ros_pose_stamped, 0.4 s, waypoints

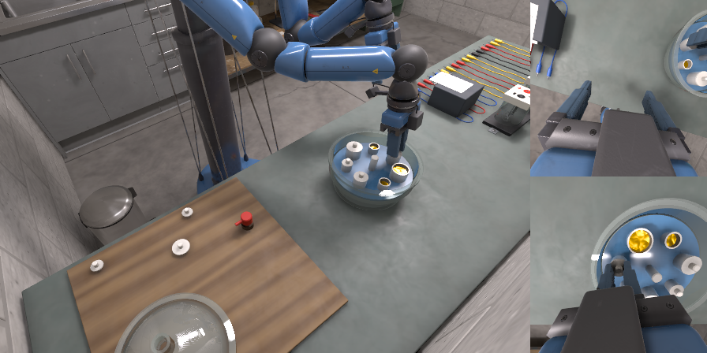R 663 26 106, 17 -1 -99, 0 -100 1, 20. L 508 209 184, 39 0 -92, 0 -100 0, 94. Base. Camera 850 -601 663, -49 44 -75, 71 70 -5
right_pose: {position: {x: 0.6633, y: 0.0265, z: 0.1056}, orientation: {x: 0.996, y: -0.002, z: 0.086, w: 0.003}}
right_gripper: {position: 0.0200}
left_pose: {position: {x: 0.5084, y: 0.2091, z: 0.1835}, orientation: {x: -0.980, y: 0.000, z: -0.199, w: 0.000}}
left_gripper: {position: 0.0940}
base: {forward: 0.0000, left: 0.0000, turn_left: 0.000}

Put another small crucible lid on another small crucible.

right_pose: {position: {x: 0.6608, y: 0.0212, z: 0.1279}, orientation: {x: 0.996, y: -0.002, z: 0.086, w: 0.003}}
left_pose: {position: {x: 0.5084, y: 0.2089, z: 0.1837}, orientation: {x: -0.980, y: 0.000, z: -0.199, w: 0.000}}
base: {forward: 0.0001, left: 0.0001, turn_left: 0.000}
